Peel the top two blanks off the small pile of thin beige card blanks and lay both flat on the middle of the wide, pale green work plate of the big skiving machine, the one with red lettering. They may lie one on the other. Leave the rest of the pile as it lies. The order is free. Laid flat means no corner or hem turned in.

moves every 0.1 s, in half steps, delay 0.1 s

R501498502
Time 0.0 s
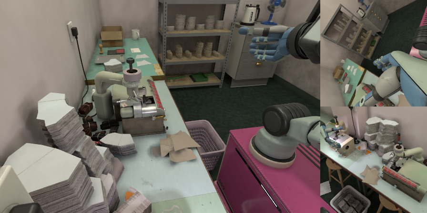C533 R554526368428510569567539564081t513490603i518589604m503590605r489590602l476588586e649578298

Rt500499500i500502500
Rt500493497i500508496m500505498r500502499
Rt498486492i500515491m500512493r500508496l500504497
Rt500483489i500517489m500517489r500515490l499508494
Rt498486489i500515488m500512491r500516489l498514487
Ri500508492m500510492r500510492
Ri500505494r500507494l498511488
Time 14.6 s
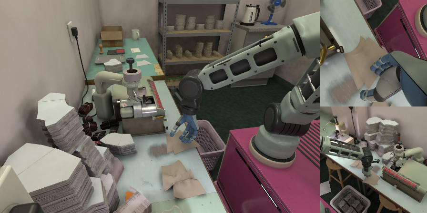C533 R518619383443577471569564534046t513511605i518569606m503569605r490568602l477570592e614515353

R503484400500522500500
R504486402500520500500
R504486405498520501500e531530452
R503486413498520501500e526528461
R503488433500514500500
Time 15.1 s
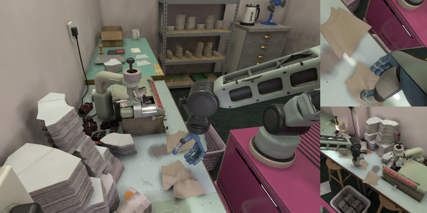C533 R519615353437576486575564517045t513511605i517568606m503568606r490568602l477570592e626525335

R502492456500508500500
R502496479
hold
hold
hold
hold
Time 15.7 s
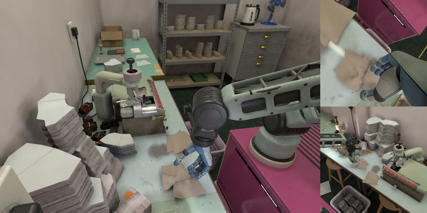C533 R519614345437577489575564513045t513511605i517568606m503568606r490568602l477570592e628528332

R501496502
hold
R501498504
hold
R501498502
hold
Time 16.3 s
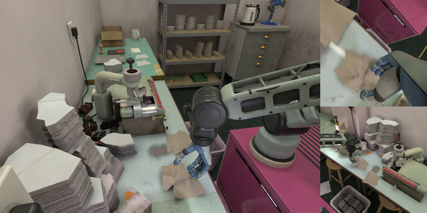C533 R519614345437577489575564513045t513511605i517568606m503568606r490568602l477570592e628528332

hold
Re502518479
Re505538456
R502498499500502500500e505548446
Re502552449
Re500554450
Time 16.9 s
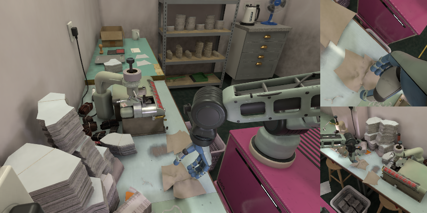C533 R519614345437577490576564513045t513511605i517568606m503568606r490568602l477570592e629534324

Re499558451
Re497560452
R499502498e494554459
R496512491e492536476
R491524482e491524484
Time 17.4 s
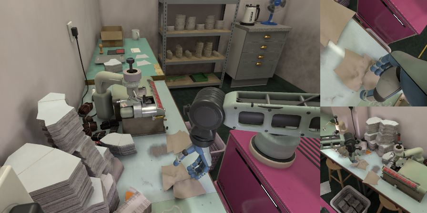C533 R518614345437577490576564513045t513511605i517568606m503568606r490568602l477570592e628550311

R490536473e489524486
R491540474e489524486
R494536485e492520489
R498532494e494514492
R502526499e495510494
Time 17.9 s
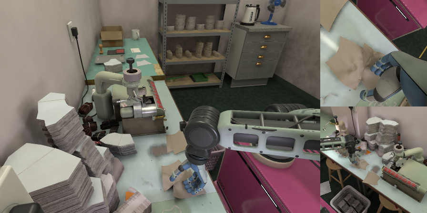C533 R516624339437577490576564513045t513511605i517568606m503568606r490568602l477570592e625556307

R510520503498494501500e505504496
R532510503498484501500
R552502503500474500500i500502500
R564500505500468500500i500504500
R565500507500468500500m500504500e557450533
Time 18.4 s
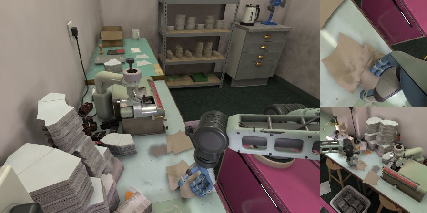C533 R523628339439577481573564523041t513511605i517564606m503565605r490568602l477570592e631555308

R562500506500468500500i500505500m500505500
R548494504500474500500
R527478502i500505500m501505501
R515462504498498501500i500504500
R520456507498506504500i500499500m501500500
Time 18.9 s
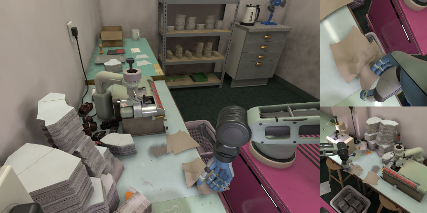C533 R535625340444576469567565537046t513511605i518569605m504570606r490568602l477570592e643545315

R538464514496512508500m500498500
R556480521495520514500
R566496525495526516500i500499500
R570504527495526516500
R561516525495522514500e579536499
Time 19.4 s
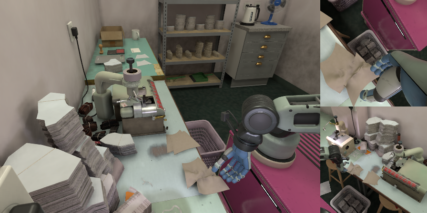C533 R548619345431568476564573523045t513511605i518568605m504568606r490568602l477570592e660546318

R535536514496514508500e537532490
R515550506e505522486
R505550504
R496538501
R482518496
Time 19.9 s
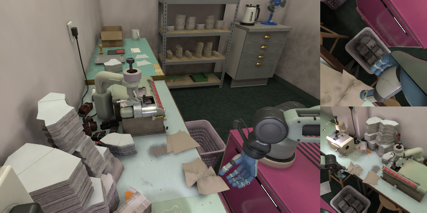C533 R555630347426564481562577516044t513511605i518568605m504568606r490568602l477570592e670553316

R471502494
R464498492
R465498494
R474498495
R482498496
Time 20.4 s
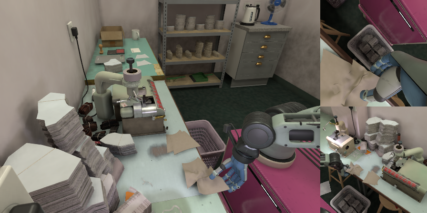C533 R546632346426564481562576516044t513511605i518568605m504568606r490568602l477570592e661552313

hold
R498498501
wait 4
R502498499
hold
hold
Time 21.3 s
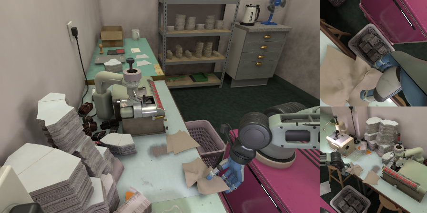C533 R544632345426564481562577516044t513511605i518568605m504568606r490568602l477570592e658552313

hold
R500496497500500503500t500505500i500495500m500494500r500495500l500496500
R498494494
R499494496498500504500t500505500i500495500m500494500r500495500l500496500
R500494497498500504500t500505500i500495500m500494500r500495500l500496500
R504492499498500504500t500505500i500494500m500494500r500495500l500496500
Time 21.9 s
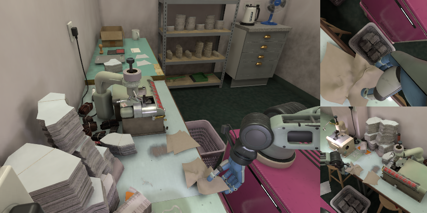C533 R544631344424562480560578516034t513516605i518563606m504562606r490563602l477565592e660553313

R506490501t500505500i500494500m500499499r500495500l500495500
R506490501499500506500t500505500i500501500r500495500l500495500
R505490504t500505500i500502500r500495500l500495500e514508499
R505490504500500503500t500505500r500495500l500495500
R504490502498500504500t500506499r500495500l500495500
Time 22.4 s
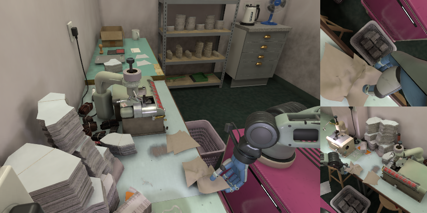C533 R545629344422560480558580515025t513523605i518560606m504560605r490556602l477558592e663553313

R504488502498500504500t500505499r500495500l500495500
R505488504499500506500t500505500r500495500l500495500
R504490502r500495500l500495500
R501488502500500503500t499503500r500495500l500494500
R500486500t499504500r500495500l500494500
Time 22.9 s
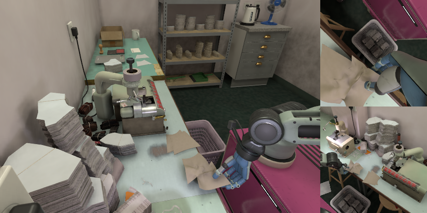C533 R546626344420557479555582514018t513530605i518560606m504561605r490548602l477550592e666553314

R503482500t500504500r500494500l500494500
R505464504t500504500r500494500l500494500
R509444506t500505500r500494499l501495500
R513426508t500505500r500496499e526488518
R515416506500500497500t500505499e524490519
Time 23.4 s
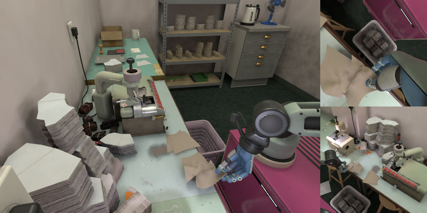C533 R547618345420556479554583514012t513535605i518560606m504561605r489540603l476541592e669551317

R512428506t500504498i500496499m500499500r500515500l499510500e517492512
R508452507t500501500i500495500m500497500r500508501l499511500e508508497
R504476505t500501500i500495500m500496500r500497500l500498500e502514489
R501492502i500495500m500495500r500494500l501494500
Rt500501500i500494500m500495500r501495499l501494499
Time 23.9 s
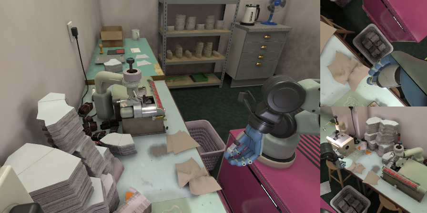C533 R549603346421557479555582514004t513540604i518556605m504558605r489546603l476547593e673551319

Rt500496500i500495500m500495500r501500499l501501499
R499502498t500489500i500498500m500496500r500508500l500509500
R485512496501500494500t500480500i500508500m499506500r500517500l499518501
R468524494502500489500t500474500i500517500m499515500r500525500l499521500
R451538491504500485500l500516500
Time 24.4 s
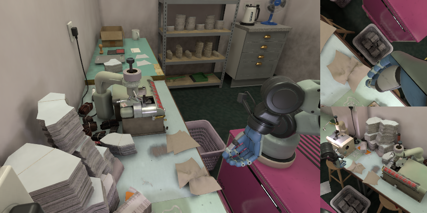C533 R548604345422559479557581515009t513531604i518552606m504553605r489549602l476551592e671550318

R439548488506500481500m500509500l500511499
R432554486506500478500l501506499e387504472
R435554486506500478500i500501500
R450552490504500482500
R467548492502500489500
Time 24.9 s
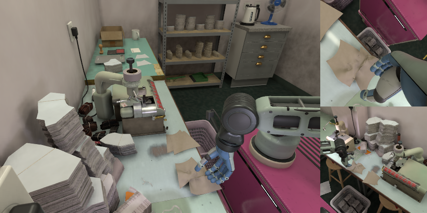C533 R532618342434573483571568519043t513511604i518567606m503568605r490568602l477569591e644550312

R483540498
R498532501
R518516504
R534504505
R538500504i500504500
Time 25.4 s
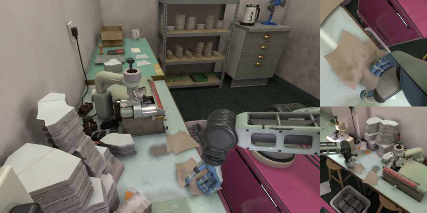C533 R528628341438577484574564519041t513511604i518564605m503565605r490568602l477570591e636553309

R536496505i500506500m500504501
R522480503
R515462504i500505500m500503500
R530458507498500507500i500501500
R555466514497500512500i500499500m500499500e579496516
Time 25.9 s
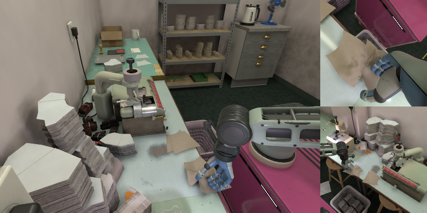C533 R536624342438576484574565519045t513511604i518569605m503569606r490568602l477570591e644550311

R576480518496500518500i500498500e605508517
R583496521496500521500
R565522517496500515500
R538546511497500510500
R516554505
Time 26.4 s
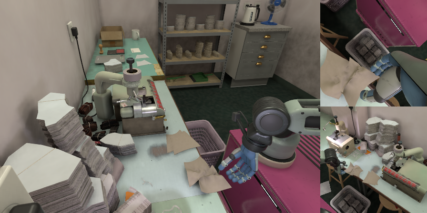C533 R553622346427566481564575517044t513511604i518568605m503568605r490568602l477570591e669552316

R503548500
R482528496e474512482
R465506494
R456498491
R456496491
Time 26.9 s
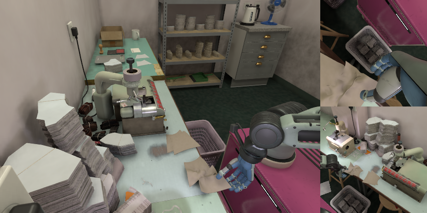C533 R551632345426564481562577516044t513511604i518568605m503568605r490568602l477570591e665555313

R466484491
R478474494
R489470498
R498472501
R501482502
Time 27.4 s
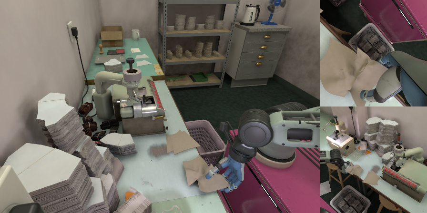C533 R543627343426564480562576516044t513511604i518568605m503568606r490568602l477570591e658553312

R501492502
hold
hold
R506498501500500503500t500505500i500495500m500494500r500495500l500494500
R510498503
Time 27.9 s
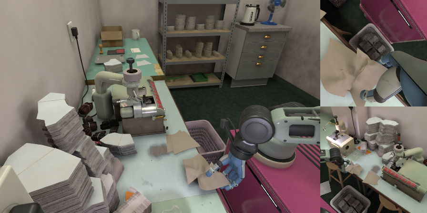C533 R543625343426564480562577516044t513511604i518567605m503568606r490568602l477569591e659552313

R510498503500500503500t500505500i500495500m500494500r500495500l500494500
R507498502498500504500t500504500i500495500m500494500r500495500l500494500
R507498502498500504500t500504500i500495500m500494500r500495500l500494500
R508498504498500504500t500504500i500495500m500494500r500495500l500495500
R508498504499500506500t500504500i500495500m500494499r500495500l500495500
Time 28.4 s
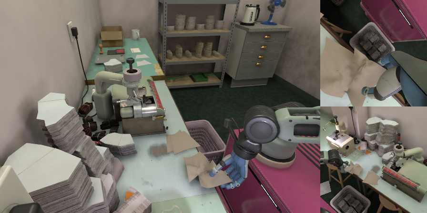C533 R545625344424561480560579515027t513518604i518559605m503557606r490559602l477559591e662552314

R507498502t500504500i500495500m500494499r500495500l500495500e515512496
R508498501500500503500t500504500i500495500m500494500r500495500l500495500
R507498502498500504500t500504500i500495500m500495500r500495500l500495500
R504498502498500504500t500504500i500495500m500495500r500495500l500495500
R504496502500500503500t500505500i500495500m500494500r500495500l500495500
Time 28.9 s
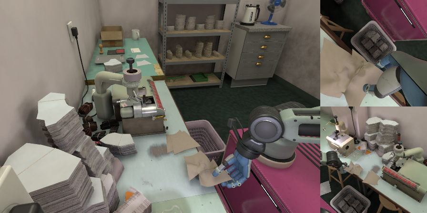C533 R546625344421558479556581515014t513524604i518551605m503549606r490552602l477551591e666554314

R504494502t500505500i500495500m500495500r500495500l500495500
R501488502t499505500i500495500m500494500r500495500l500495500
R501478504t499505500i500494500m500494500r500495500l500495500
R503466508t500505500i500494499m500494499r500495500l501495500
R507450510t500506500i500494498r500495500l501496500
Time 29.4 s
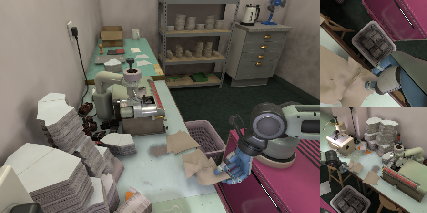C533 R547621345421558479556582515000t512530605i518544606m503541606r490544602l476543592e667553315

R507436512t500507500r500495500
R505432514t501505499i500499500e514488515
R507438512t501511497i499495499m501495498e513492510
R506452511t502515494i499492497m501494497
R503468508t502517494i499491497m501494497
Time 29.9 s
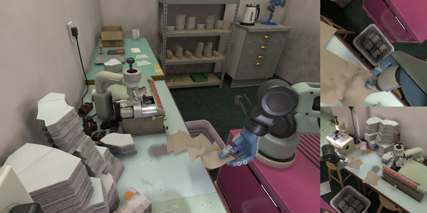C533 R548605348421558479556582515000t512532606i518542605m503540606r490538602l477540592e671550319

R502484503
hold
hold
hold
R490490517
R478478534500502500500
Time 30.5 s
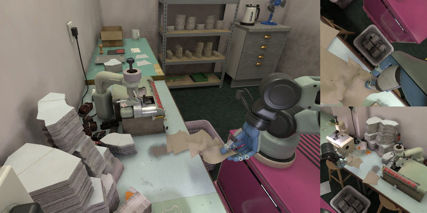C533 R548602349421558479556582515000t512532606i518541605m503540606r490538602l477540592e671548320

R464468552
R456460565500502500500
R452458576e430454520
R453460580498502501500e428456524
R457466587500504500500
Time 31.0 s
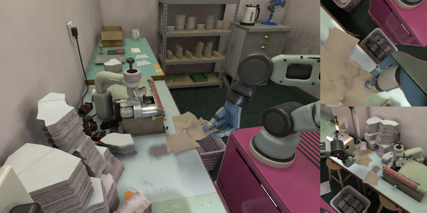C533 R537593365421558480556582514000t512532606i518541605m503540606r490538602l477540592e657538324

R462472593
R469482596501502502500
R474490599501504502500e441458544
R478496601e440460547
R481498602500502500500e442460556
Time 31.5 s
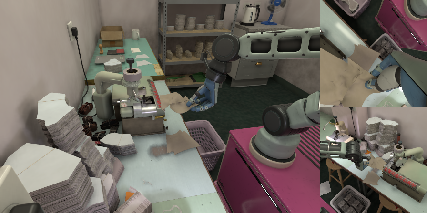C533 R527588391420557483556582512000t512532606i518541605m503540606r490538602l477540592e639525335

R483498600500502500500e445460563
R484498599500504500500e449462565
R483498600e449464573
R481498599500502500500e453466577
R480498600500504500500
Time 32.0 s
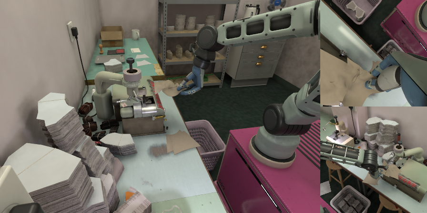C533 R521588422420557484556582511000t512532606i518541605m503540606r490538602l477540592e621512358

R477498597
R467500590502502499500
R454502582502502499500
R447500557500502497500
R447498532500502497500
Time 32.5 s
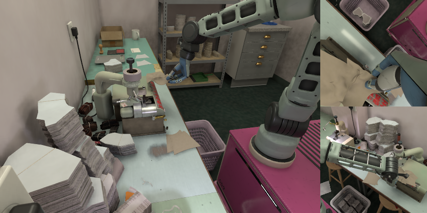C533 R512588444420558485557581510000t512532606i518541605m503540606r490538602l477540592e612506380

R443502520502502496500e414528479
R431504514502502496500e391544457
R418506507502500496500e389548468
R412506503501500494500e402548486
R418508501501500494500
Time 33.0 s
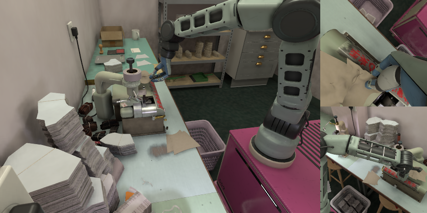C533 R493590449423562487561578510000t512532606i518541605m503540606r490538602l477540592e588513378

R437516499
R460526500502500499500
R483528500
R496526498500500500500
R502514499
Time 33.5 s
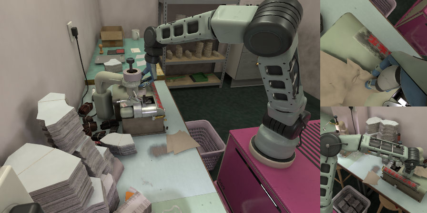C533 R480596449424564487563577511000t512532606i518541605m503540606r490538602l477540592e572523377

hold
hold
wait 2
R500492500500500497500t502516494i499493497r500501500l499500500
R499486498501500492500t501503499i500506502m500508502r498512503l496510503
R497482500502500486500t500477501i500530503m499532503r497530505l494529502
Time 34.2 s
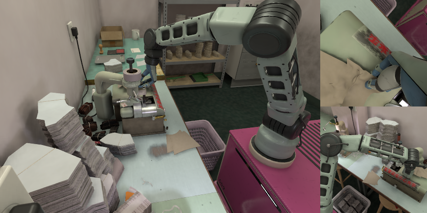C533 R480597449425565487564576511000t512531606i518541605m503540606r490538602l477540592e571523377

R496480498502500483500t500460498i501542501m500546499r499545500l499540496
R496482498503500480500t500462497i499538497m501536497r500537497l503534492
R495486496503500478500i499527495m501523497e471522502
R493492498503500478500i499521494m501519496r502513497l503509495e468522504
R494494499503500480500i500517494m501515496r502511496e471522504
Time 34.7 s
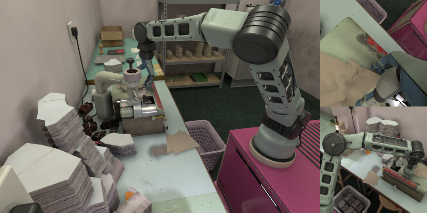C533 R478593448437577489576564513076t512493604i518580607m503582606r488584604l475584588e565528376

R499494498504500485500i500512495m501512497r502504498
R504494499502500489500i500499500r501500500l501500500
R514492502501500494500i500494503m500501500r500498501
R522488503500500500500m499495502l500499501
R535472504499500508500m499493502l499500500
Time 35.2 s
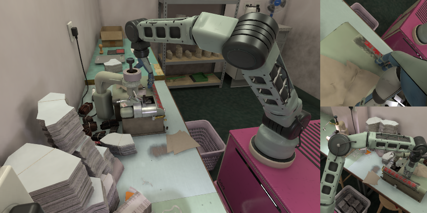C533 R479592449448585491584553514081t512490603i517593603m504597603r490591602l477587586e560532377

R548456507498500514500i500498501l500501500
R560446510498500517500e576444505
R566444511499500518500e589440509
R570452510498500517500
R570464510497500512500
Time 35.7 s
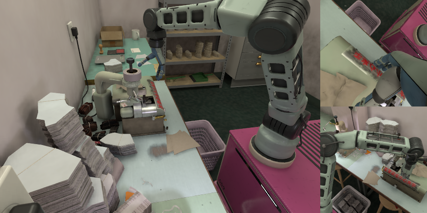C533 R492580451437577490576564513081t512490603i518589604m503590605r490591602l477588586e577519377

R556478508499500508500
R539486506499500506500
R520490503
hold
R502498499
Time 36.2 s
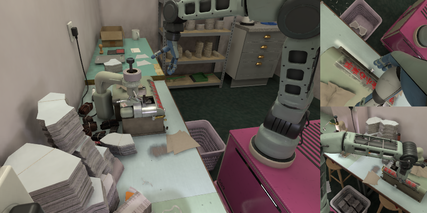C533 R504575453432572488571569512081t512490603i518589604m503590605r490591602l477588586e592512379

hold
hold
hold
R503496498
hold
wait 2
